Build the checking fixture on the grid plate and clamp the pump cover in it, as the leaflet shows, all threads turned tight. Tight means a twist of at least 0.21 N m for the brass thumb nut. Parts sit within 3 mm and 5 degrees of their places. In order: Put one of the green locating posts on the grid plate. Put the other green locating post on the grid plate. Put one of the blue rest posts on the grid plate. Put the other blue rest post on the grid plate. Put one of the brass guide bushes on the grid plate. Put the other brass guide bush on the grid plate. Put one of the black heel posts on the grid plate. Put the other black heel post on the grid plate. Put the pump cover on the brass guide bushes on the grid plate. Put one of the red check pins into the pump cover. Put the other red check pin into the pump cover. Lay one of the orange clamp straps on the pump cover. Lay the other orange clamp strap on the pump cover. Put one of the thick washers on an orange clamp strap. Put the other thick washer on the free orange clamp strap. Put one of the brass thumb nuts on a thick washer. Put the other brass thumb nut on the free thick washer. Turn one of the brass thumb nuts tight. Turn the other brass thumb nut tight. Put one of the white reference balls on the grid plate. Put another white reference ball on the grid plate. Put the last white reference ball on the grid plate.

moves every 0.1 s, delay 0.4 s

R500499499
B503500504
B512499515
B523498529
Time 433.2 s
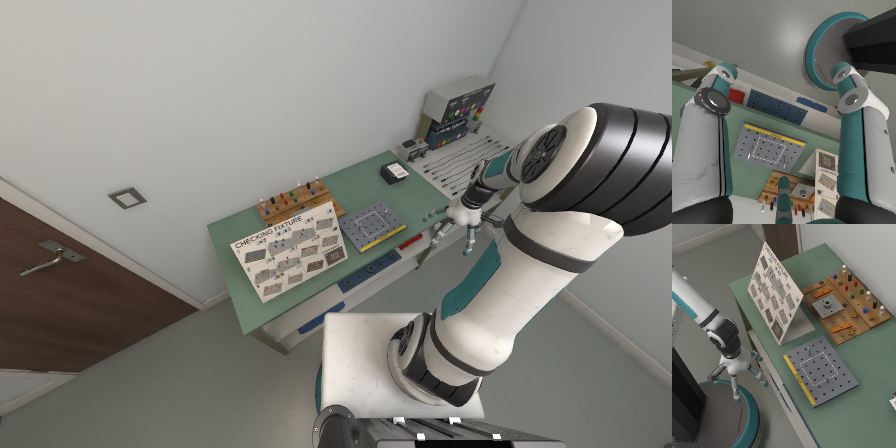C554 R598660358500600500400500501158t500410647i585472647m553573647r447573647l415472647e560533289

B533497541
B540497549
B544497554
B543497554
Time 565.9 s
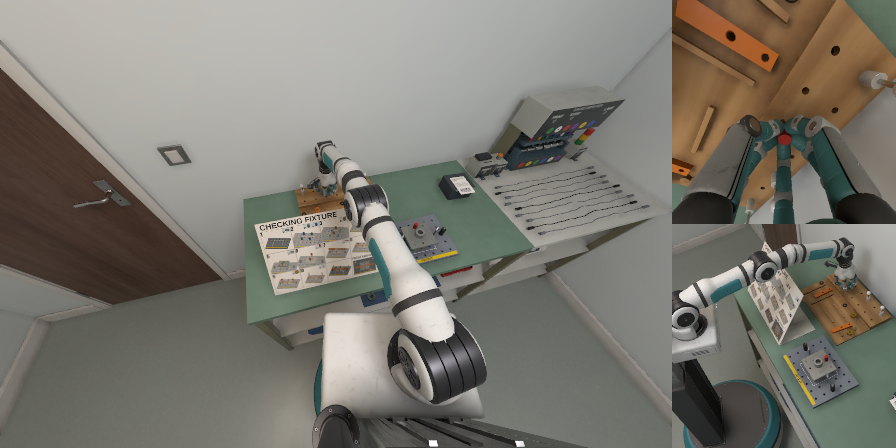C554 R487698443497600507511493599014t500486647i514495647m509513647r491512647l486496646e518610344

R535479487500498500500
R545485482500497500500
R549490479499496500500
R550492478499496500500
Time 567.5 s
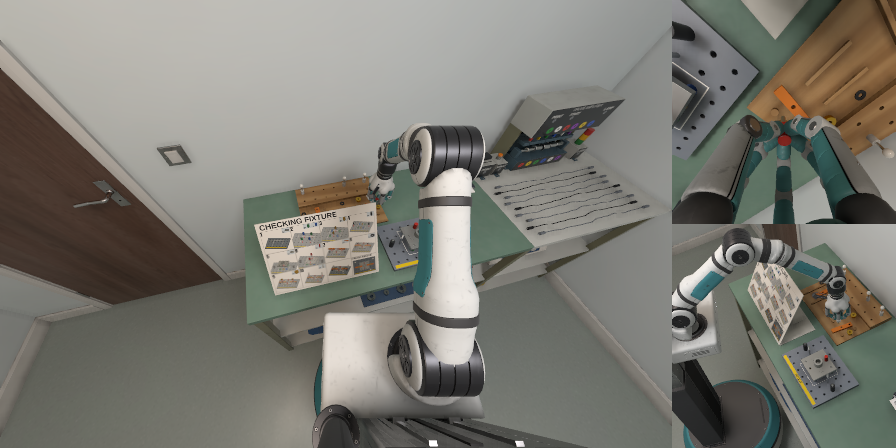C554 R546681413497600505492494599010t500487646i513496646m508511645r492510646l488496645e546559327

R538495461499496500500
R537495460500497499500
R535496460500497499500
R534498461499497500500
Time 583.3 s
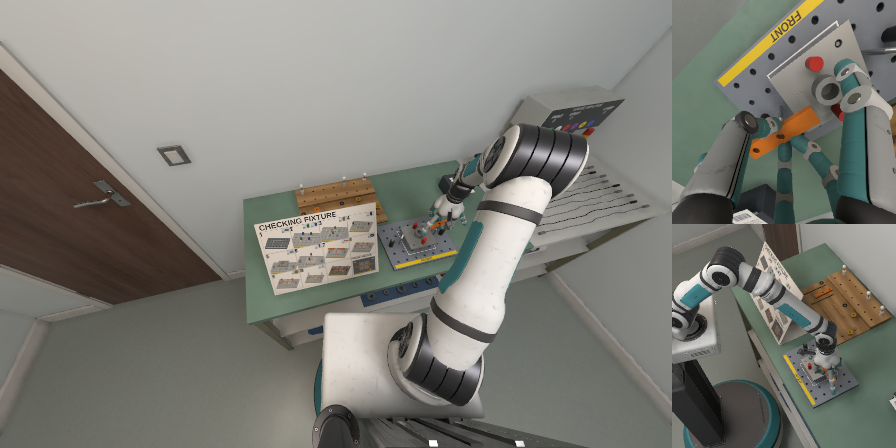C554 R604685385500600500475500597018t500482646i589471645m509513645r491514646l400468640e571554317

R501504499498501498500
R500504498
R500504499m500479490r500479489
R501504499
R500504499
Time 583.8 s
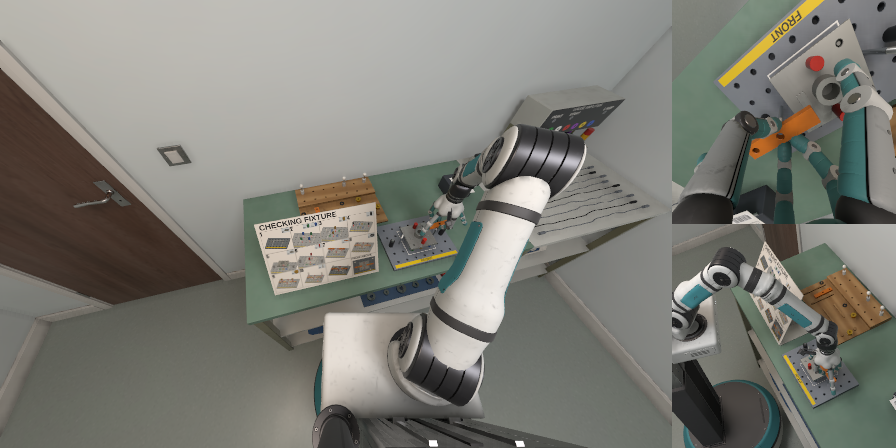C554 R605685386500600499475501597018t500482646i589471645m509513645r491514646l400468640e572555318

R500503499
R500504499
R500504499m501479490r499479490
R500504499
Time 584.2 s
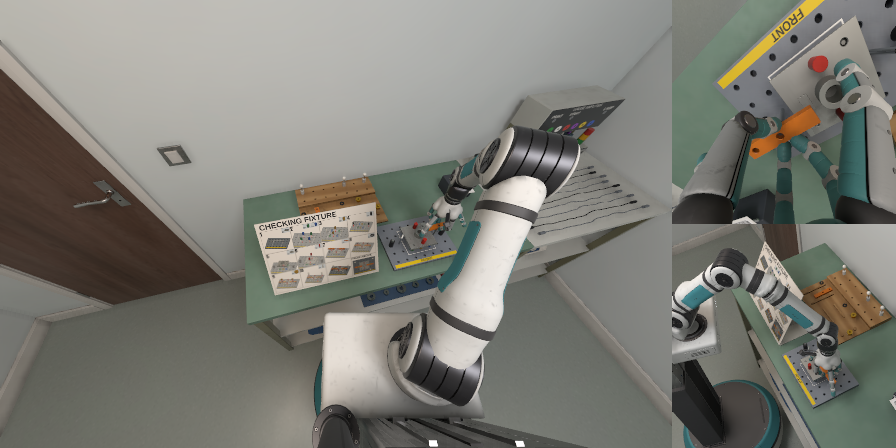C554 R605688385502600497476503597018t500482646i589471645m509513645r491513646l400468640e572556319

R500504499
R500504499
R500504499
R500504499m502479490r499479490
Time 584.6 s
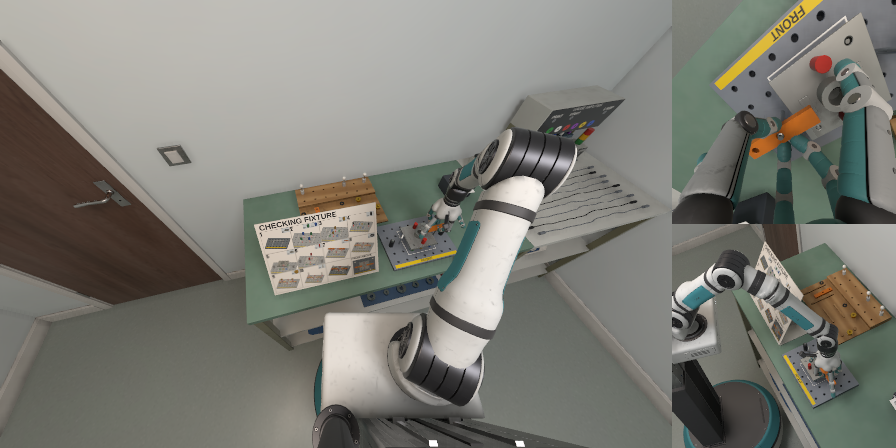C554 R605690385502600497476503597018t500482646i589471645m509513646r491513646l400468640e572557320

R500504499
R500504499
R500504499
R500503499t500527481m503479490r498479489
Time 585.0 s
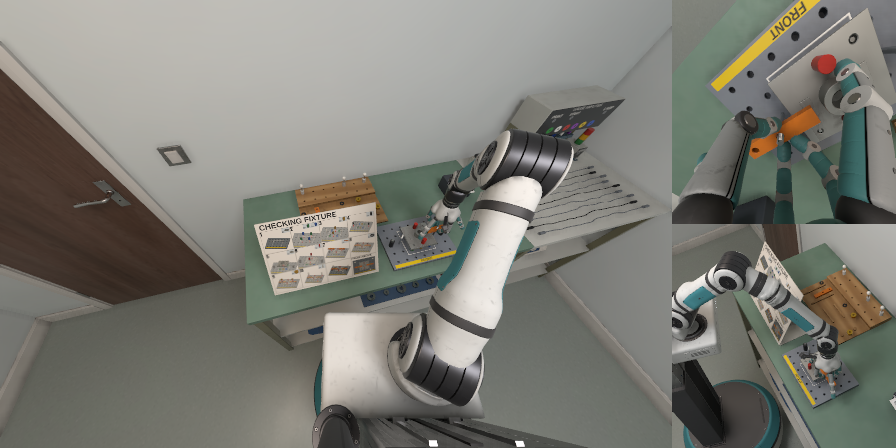C554 R605693385502600498476503597018t500482646i589471645m509513646r491513646l400468640e573559321

R500501499
hold
Rr497479490
hold
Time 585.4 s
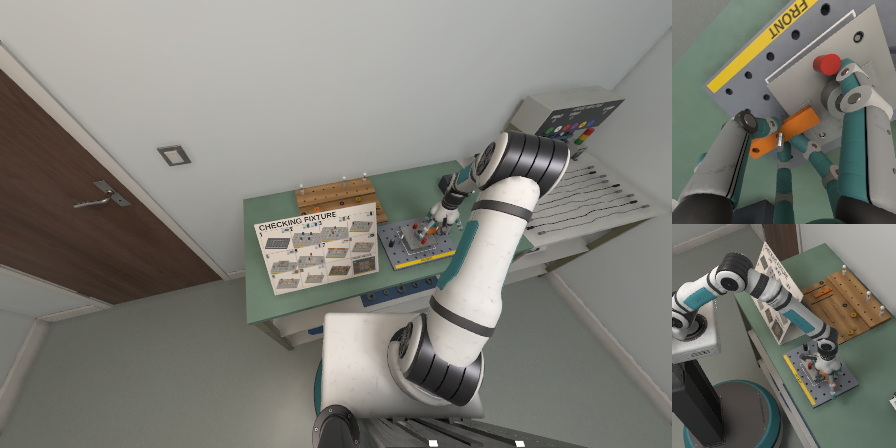C554 R605695385502600497476503597018t500482646i589471645m509513646r491513646l400468640e573560322

Rt500516491m501488495r498488495
Rt500502500m500499500r500499500
Rt500499500m501500500r500501500
Rm501500500r499500500
Rt500500499m502500500r498500500
Rt500500499m502500499
Rt500496499m504503499r496503499
hold
Rm503503500r497503499
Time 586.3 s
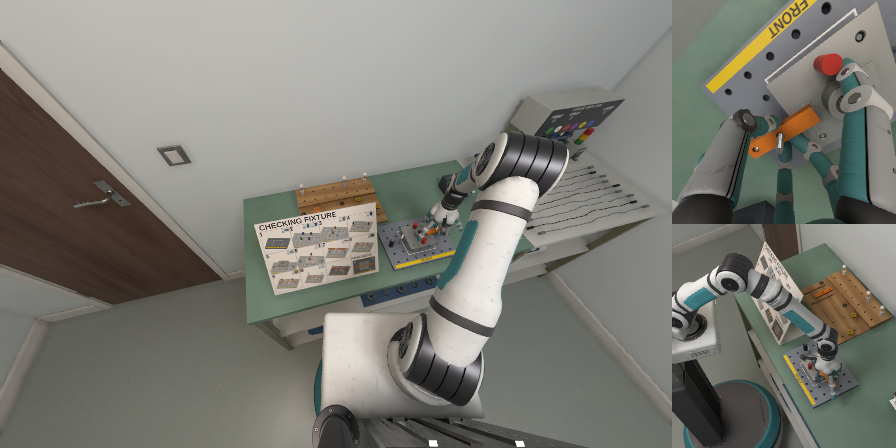C554 R605696385502600498476503597021t500479647i589471645m510514646r491515646l400468640e573560322

Rt500500501m501501500r499501500
Rm500500501
Rt500501500
R500495499
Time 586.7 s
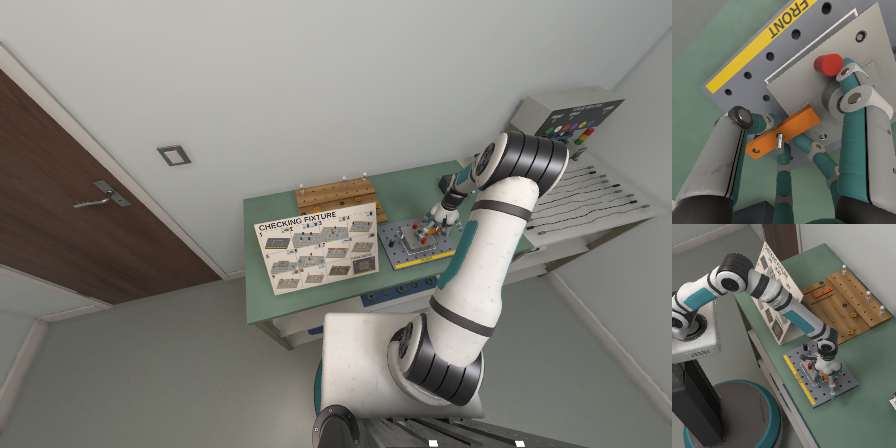C554 R605696385502600498476503597027t500476646i589471645m513516645r488516645l400468640e573560322

R500485499
R495477500500499500500i508498496m500501500r500501501l496499497
R484474503500496500500i513496492m501502500r499501501l494498495
R471479507500493501500i513496492r499502501l491497492
R458488511500490501500i513496491l492497494
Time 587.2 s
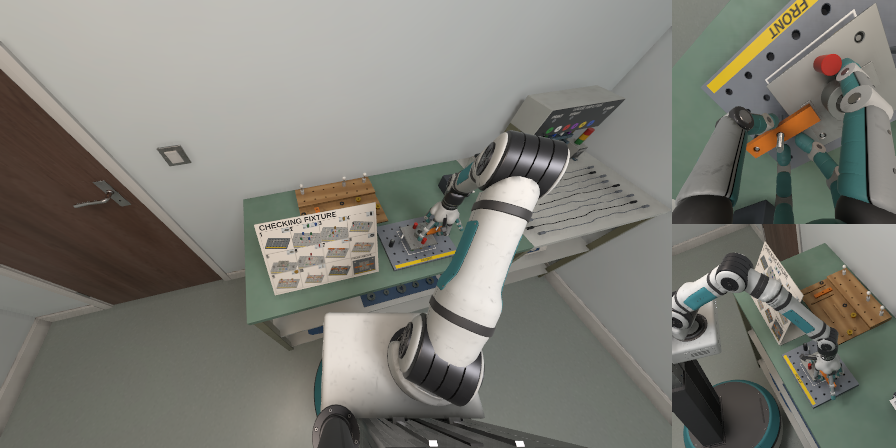C554 R605694385502600497476503597029t500476646i589471645m514517646r487518645l400468640e573560322

R450496513499488501500l493498494
R448500515500486500500t500499500i507498495l495498496
R448502516500485501500i505498496
R449504516500484501500i505498496
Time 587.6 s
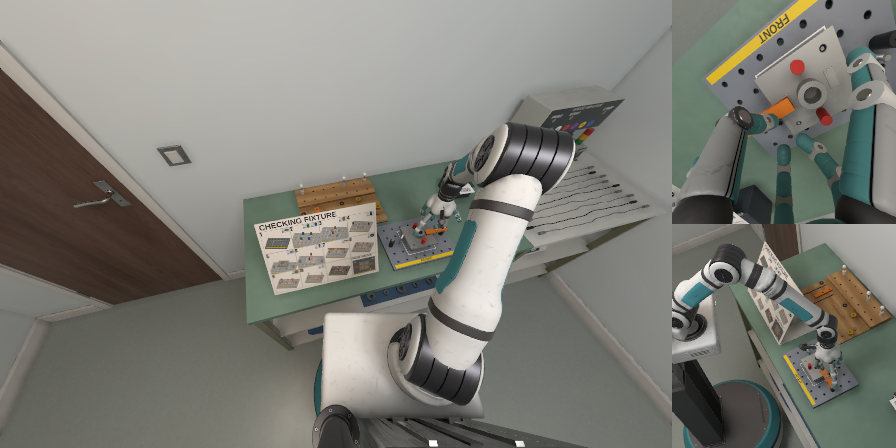C554 R596685388501600498468502595031t500476646i601467638m514519646r486519646l394466635e568554319

R450505517500483501500
R452505517501482501500
R456505517501482501500
R459505515500482501500
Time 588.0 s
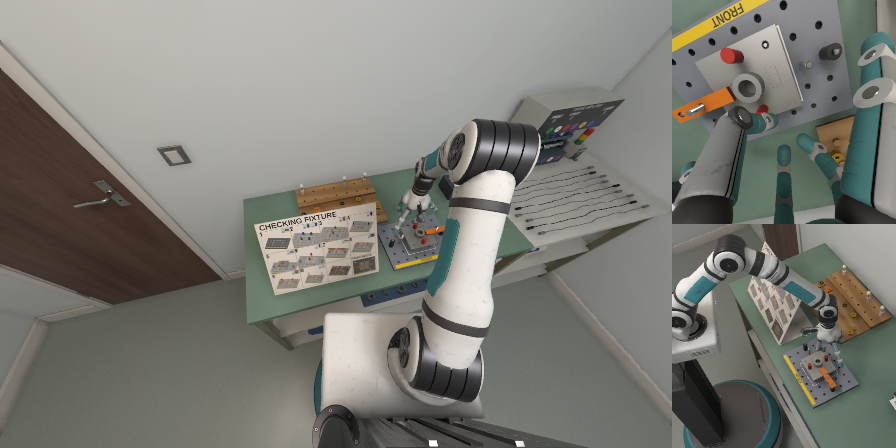C554 R573685395501600497449503586033t500475646i610464632m514519646r486520646l387463629e558554322

R460505514500482501500
R461504514501482502500
R463504513501482502500
R464505512500482501500
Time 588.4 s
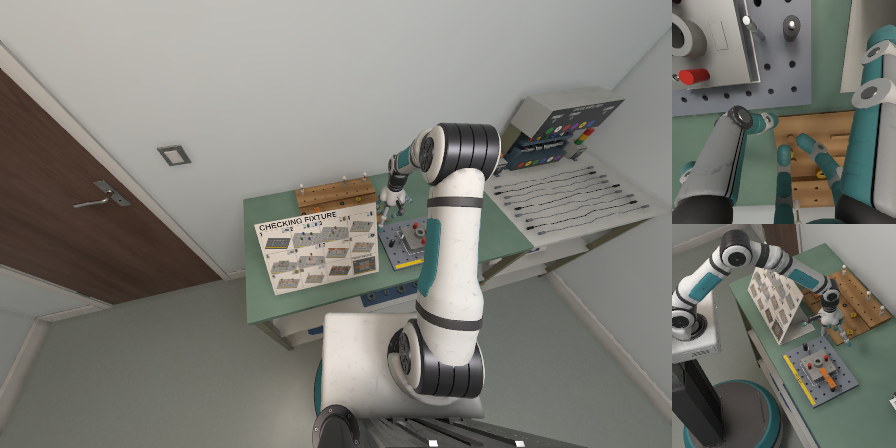C554 R553688403502600498427503569033t500475646i613463629m514519646r486520646l387463629e549558327

R464505511500481501500
R463505509501481501500
R462504507501482501500
R461504506501482501500
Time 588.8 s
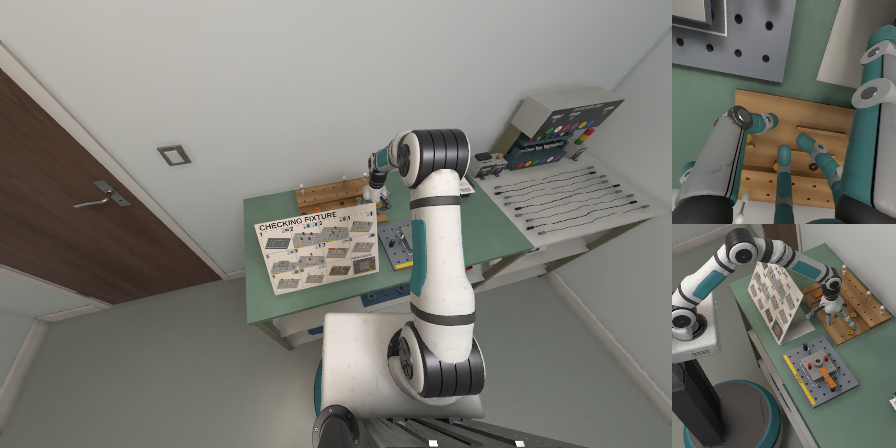C554 R536691409501600498411501546033t500475646i613463629m514519646r486520646l387463629e541563331

R459505505501482501500
R456505503501482501500
R453505500500482500500
R450505498500483500500
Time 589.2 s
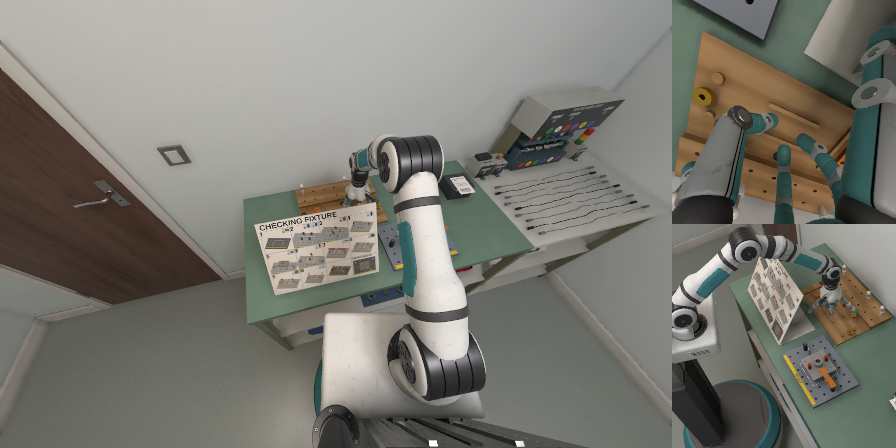C554 R519693414500600499402501519033t500475646i613463629m514519646r486520646l387463629e533568334

R450507496501484501500
R453508493501487501500
R462509493500490501500
R476510495500493501500
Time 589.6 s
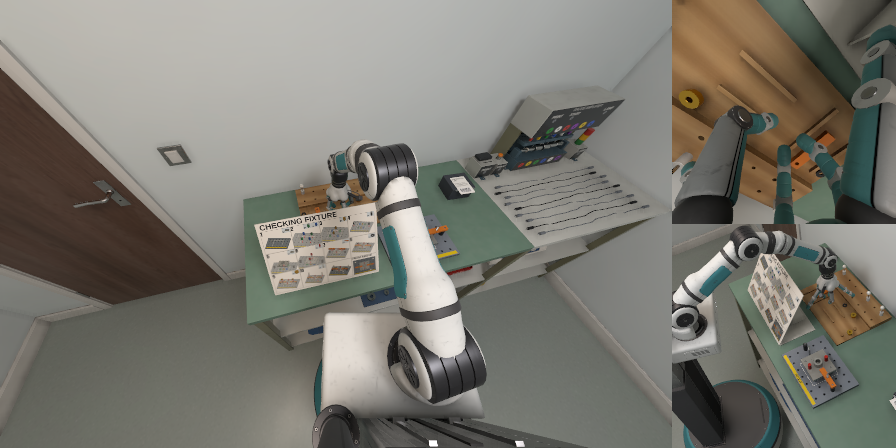C554 R499696415501600499400500492033t500475646i613463629m514519646r486520646l387463629e524574335

R489508497501496501500
hold
hold
hold
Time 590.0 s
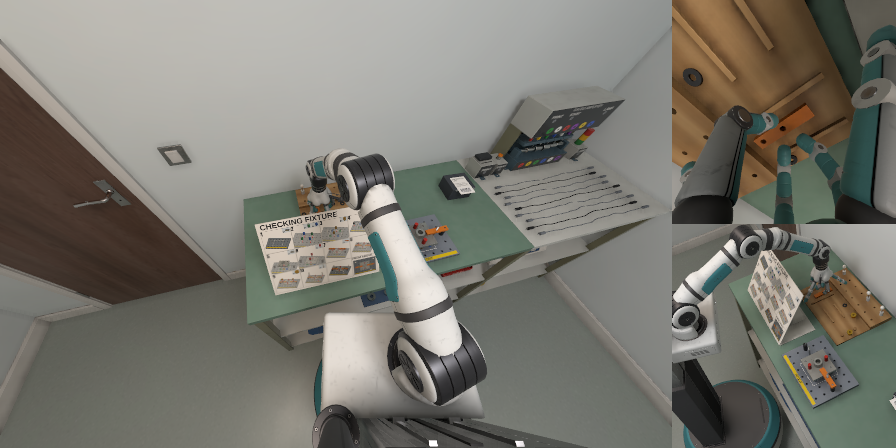C554 R481699413500600499403500475033t500475646i613463629m514519646r486520646l387463629e514580335

R501499499
hold
hold
R502499499
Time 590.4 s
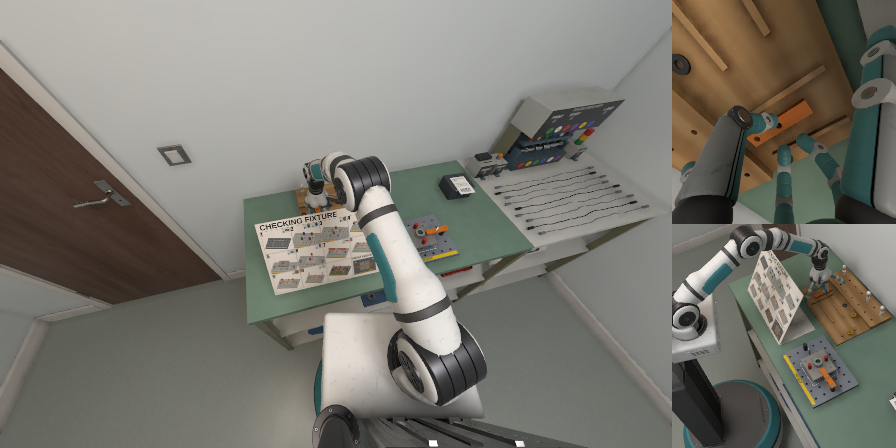C554 R478702413499600500404500471033t500475646i613463629m514519646r486520646l387463629e512582335

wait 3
R502506500
R502514500t500506497i499501501m497497498r502496498l501501501
R502515500500500499500t500501500i500500499m500500501r500500501l500500499
R501510500t500504499i499500501m498497499r502497499l500501500
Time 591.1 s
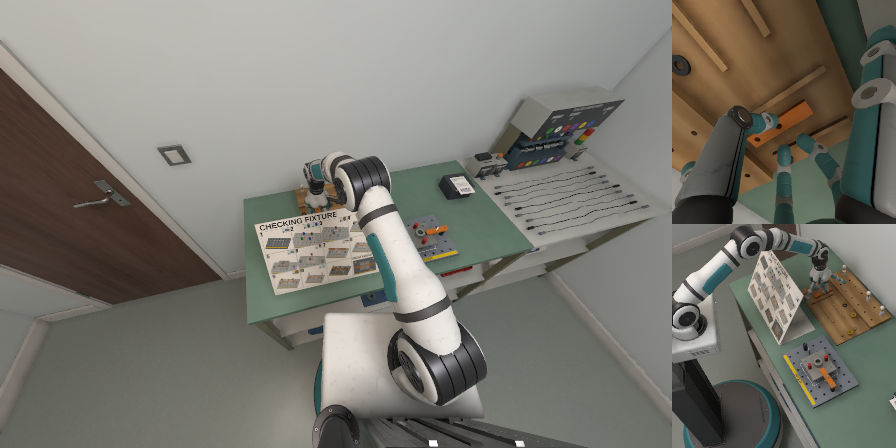C554 R478702413499600500404499471033t500475646i613463629m514519646r486520646l387463629e512582335

R501505499500500500500t500510496i495501504m494492496r506492496l504501504
Rt500499501i501500499m500501501r499501501l499500499
Rt500496502m502503502
R501500499t500494503m503504503r497504503
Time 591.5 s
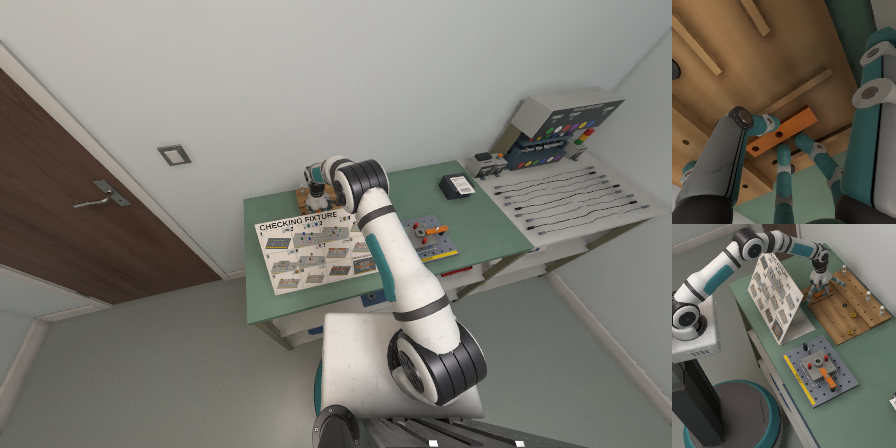C554 R479707413500600500404500471028t500479645i612464630m513518645r487518645l389464630e512585336

Rt500500501i501500499m500500501r500500501l499499499
Rt500512494i497501503m494492495r506492495l503501502
Rt500521487i495501504m489484489r511484489l505501504
Rt500523486i494502505m488483488r512483488l506502505
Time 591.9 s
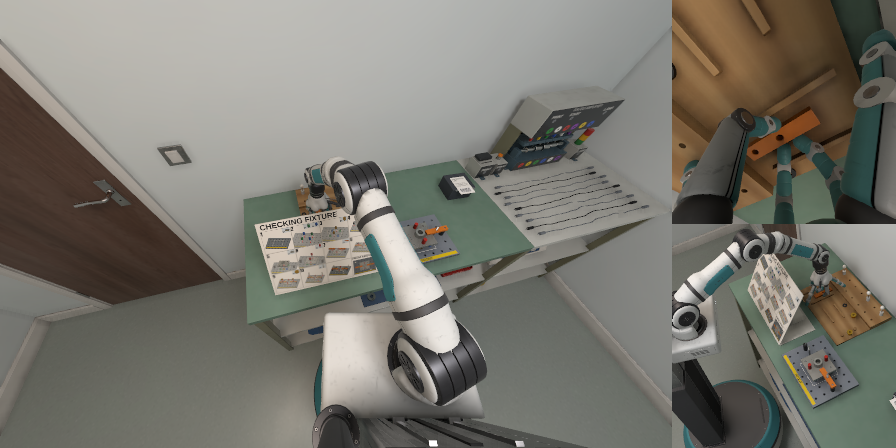C554 R479708413500600500404500471025t500480645i611464630m512517645r488517645l389464631e511586337

R501498499t500521487i494502505l506502505
R501489498500502500500i494502505m492484490r508484490l506502505
R503480498500506500500i494502504l506502505
R511476499500517501500i494502504m494484490r506484490l506502504
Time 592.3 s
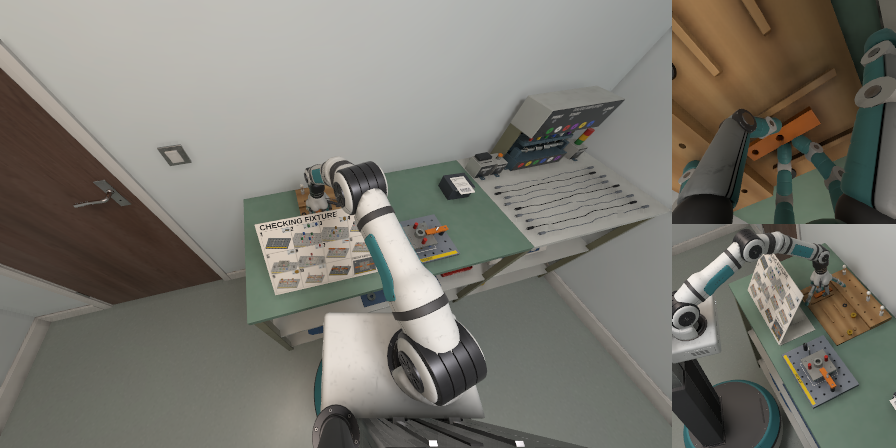C554 R479708413500600500404500471020t500482644i610464631m510515644r491515644l390464631e511586337

R520477499500530501500i494502504l506502504
R526482499500536500500i493502504m494483490l506502504
R527487499500538500500i493502504l507502504
R527491499499539500500t500521486i493502504r505483490l507502504
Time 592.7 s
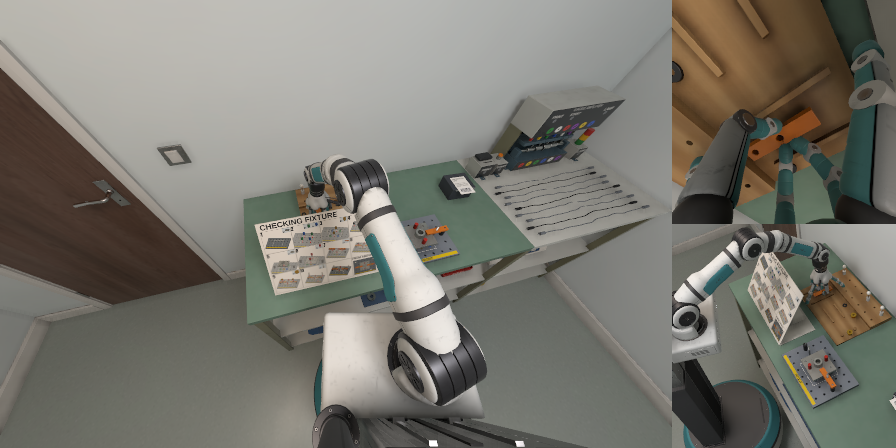C554 R479704413501600500403500475018t500483644i603467637m508515644r492515644l396466636e512583335

R527492499500539500500m495483490l506502503
R526493498500538499500i496502502l505502503
R525493498500538499500
R525494498500539500500
